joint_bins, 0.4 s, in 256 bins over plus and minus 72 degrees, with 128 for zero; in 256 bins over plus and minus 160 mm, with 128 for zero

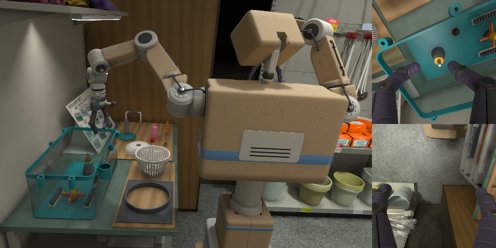R joints 155 -12 -144 65 -68 84 59, 390 -119 474, 0 0 -100, 0 100 0, 126, tips 0 -74 146, 0 74 147. L joints 127 22 102 94 61 31 130, 252 620 237, 0 -1 -100, -94 35 0, 42, tips 0 29 146, 0 -29 147. Torso joints 522. Base. Camera -840 317 711, 93 -6 -37, -4 -100 7

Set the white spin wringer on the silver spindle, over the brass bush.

128 128 128 128 128 128 128 255 128 128 128 128 128 128 124 99 127 168 129 114 115 85 128 128 128 128 128 128 128 128 128 128
